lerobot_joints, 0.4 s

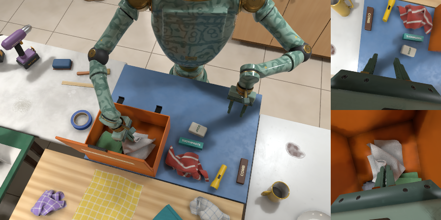R joints 54 40 -58 68 103 -86 -34, 538 -275 88, 7 32 -94, 97 -23 -1, 4. L joints 50 52 -58 124 82 -102 76, 437 203 199, 36 -12 -93, -31 -95 0, 46. Torso joints 409. Base. Camera 1069 -60 1368, -47 -4 -88, -5 100 -2
{"right_j1.pos": 54.0, "right_j2.pos": 39.9, "right_j3.pos": -58.2, "right_j4.pos": 68.2, "right_j5.pos": 102.6, "right_j6.pos": -85.5, "right_j7.pos": -33.8, "right_grip.pos": 4, "left_j1.pos": 49.9, "left_j2.pos": 51.6, "left_j3.pos": -57.7, "left_j4.pos": 124.4, "left_j5.pos": 82.2, "left_j6.pos": -101.7, "left_j7.pos": 75.7, "left_grip.pos": 42, "t1.pos": 409.4, "forward.pos": 0.0, "left.pos": 0.0, "turn_left.pos": 0.0}

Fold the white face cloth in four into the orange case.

{"right_j1.pos": 56.2, "right_j2.pos": 35.3, "right_j3.pos": -62.3, "right_j4.pos": 66.1, "right_j5.pos": 96.8, "right_j6.pos": -87.7, "right_j7.pos": -27.6, "right_grip.pos": 2, "left_j1.pos": 49.9, "left_j2.pos": 51.6, "left_j3.pos": -57.7, "left_j4.pos": 124.4, "left_j5.pos": 82.2, "left_j6.pos": -101.6, "left_j7.pos": 75.7, "left_grip.pos": 42, "t1.pos": 409.4, "forward.pos": 0.1, "left.pos": 0.1, "turn_left.pos": 0.0}
